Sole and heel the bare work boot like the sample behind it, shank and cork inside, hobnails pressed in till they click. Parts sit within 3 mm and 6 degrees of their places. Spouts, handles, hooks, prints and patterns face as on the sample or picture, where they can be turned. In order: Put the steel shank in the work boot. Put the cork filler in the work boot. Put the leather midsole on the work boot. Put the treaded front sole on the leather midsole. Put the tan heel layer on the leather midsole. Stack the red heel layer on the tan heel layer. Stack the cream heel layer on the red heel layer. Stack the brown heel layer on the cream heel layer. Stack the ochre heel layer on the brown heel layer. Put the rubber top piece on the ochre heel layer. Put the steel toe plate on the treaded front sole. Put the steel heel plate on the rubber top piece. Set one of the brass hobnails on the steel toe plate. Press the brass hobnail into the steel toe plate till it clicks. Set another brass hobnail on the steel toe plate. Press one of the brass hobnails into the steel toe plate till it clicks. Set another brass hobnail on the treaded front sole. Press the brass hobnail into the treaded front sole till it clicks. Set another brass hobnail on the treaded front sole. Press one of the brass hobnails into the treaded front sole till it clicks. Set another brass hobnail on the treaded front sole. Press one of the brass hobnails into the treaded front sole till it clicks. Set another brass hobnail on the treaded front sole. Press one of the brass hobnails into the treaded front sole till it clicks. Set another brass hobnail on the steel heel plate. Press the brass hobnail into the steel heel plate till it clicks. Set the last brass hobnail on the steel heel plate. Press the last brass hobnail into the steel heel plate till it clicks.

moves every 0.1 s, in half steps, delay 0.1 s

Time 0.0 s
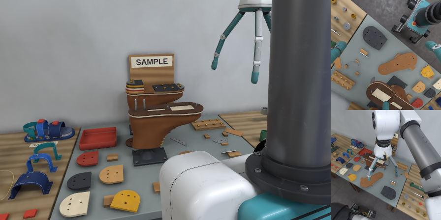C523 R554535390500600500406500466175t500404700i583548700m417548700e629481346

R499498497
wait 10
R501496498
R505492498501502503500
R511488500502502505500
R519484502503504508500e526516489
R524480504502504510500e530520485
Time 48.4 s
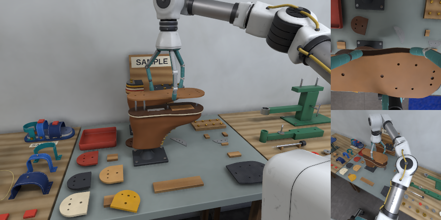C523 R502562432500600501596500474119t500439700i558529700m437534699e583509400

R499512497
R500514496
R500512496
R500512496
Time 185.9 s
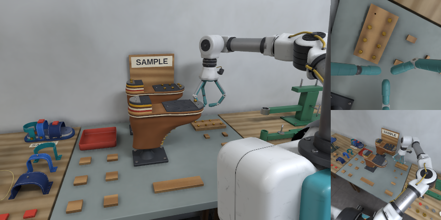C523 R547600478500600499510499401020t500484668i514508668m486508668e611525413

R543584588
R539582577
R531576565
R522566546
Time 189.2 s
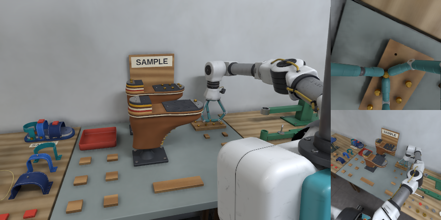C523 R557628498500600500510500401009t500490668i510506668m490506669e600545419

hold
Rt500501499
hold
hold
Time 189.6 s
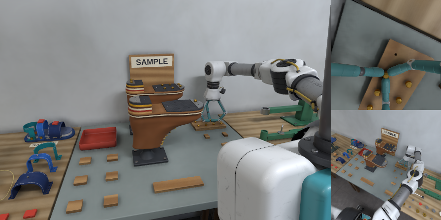C523 R557629498500600500510500401008t500490667i509505667m490505667e600546419

R499490497
R497482497
R498472495
R496462489i498499499
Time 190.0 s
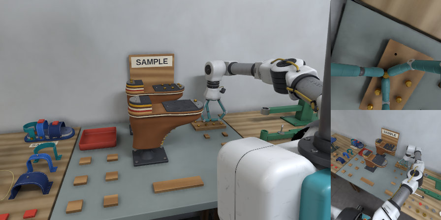C523 R557627498500600500510500401008t500489667i509505667m490505667e600545419

R494454478500502500500
R489444465500504500500e520462493
R482430446500508500500
R473420430500510500500
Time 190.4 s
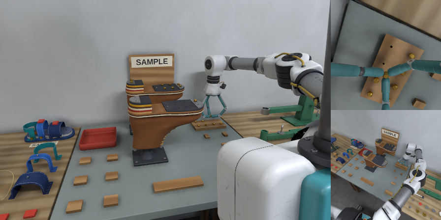C523 R555620494500600500509500400009t500489667i509505667m490505667e603541418

R467412414500514500500
R464410406500514500500
R462410401498516499500
R461410398498514499500
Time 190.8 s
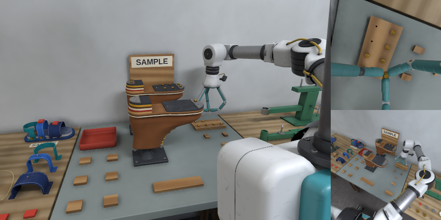C523 R550606481500600501501501400009t500489667i509505667m490505667e611529415

R461412398498514499500
R462412397498514499500
R462414397497516501500e514452478
R460414396497516501500e508450477
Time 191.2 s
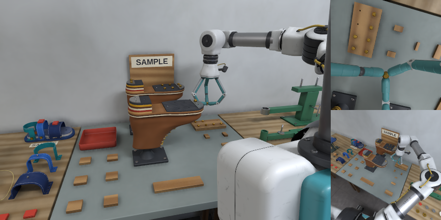C523 R544591464500600501493501400008t500489667i509505667m490505667e616520411

R458418395498516499500
R457424392498514499500
R455434392498514499500
R454446393500514500500
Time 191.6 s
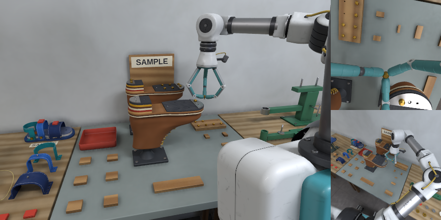C523 R537578447500600500484500401008t500489667i509505667m490505667e617511406

R458466404500512500500
R463484419500510500500
R474504443
R483512464497504501500
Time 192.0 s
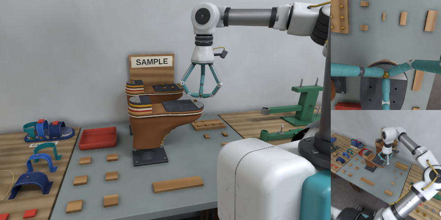C523 R530573431500600501477501403008t500489667i509505667m490505667e615506404

hold
R495506491
hold
hold
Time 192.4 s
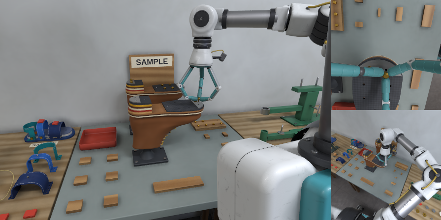C523 R529575428500600500476500403008t500489667i509505667m490505667e615506404

hold
hold
hold
R498498499
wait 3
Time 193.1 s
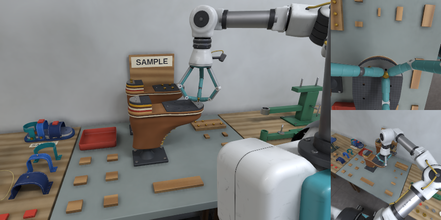C523 R529575429500600500476500403008t500489667i509505667m490505667e615506404

R499498497
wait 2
R499504497
R499508497
R501512498e502502501
R499510497
R499508497
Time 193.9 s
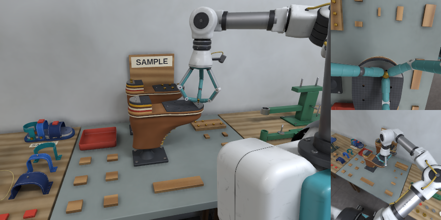C523 R529576429500600500476500403008t500489667i509505667m490505667e615506404

R499508497
R499508497
R499506497
hold
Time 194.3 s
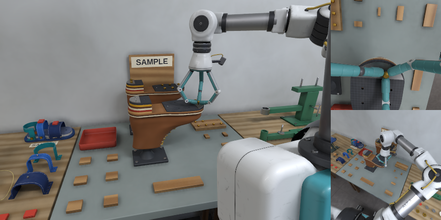C523 R529578429500600500476500403008t500489667i509505667m490505667e615506404

hold
hold
Rt500501500m502499499
Ri499500500m501500500
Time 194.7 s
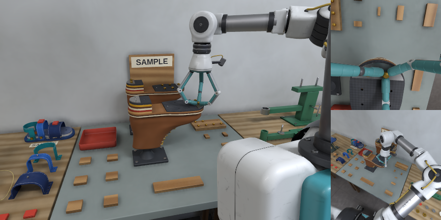C523 R529579429500600500476500403009t500489667i509505667m490505667e615507404

Rt500499500i501500500m499500500
Rt500498500i501501500m499501500
Rt500498500i502501500m498501500
Rt500497500i502501500m498501500
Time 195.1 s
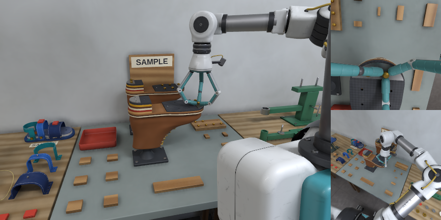C523 R529579429500600500476500403012t500488667i511506668m489506668e615507404

Ri502501500
hold
R499496497
R499488497
R499478497t500502501i497499500m503499500
R499478497t500504501i495498500m505498500
